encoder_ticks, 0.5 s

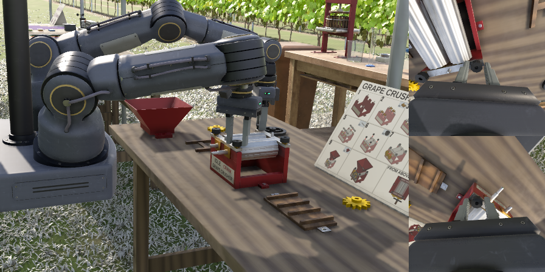R joints 20 71 65 88 -79 85 -160, 508 -68 133, 0 0 -100, -68 73 0, 33. L joints -29 80 -55 41 35 76 163, 656 68 131, 0 1 -100, 31 95 1, 33. Torso joints 590. Base. Camera -107 -1262 519, 38 88 -27, 92 -39 4
2275,2855,2786,3054,1153,3012,222,33,1719,2953,1428,2514,2441,2908,3899,33,590,0,0,2048

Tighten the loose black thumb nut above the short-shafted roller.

2257,2830,2744,3051,1185,2981,837,0,1740,2927,1523,2518,2345,2887,3313,0,590,0,0,2048
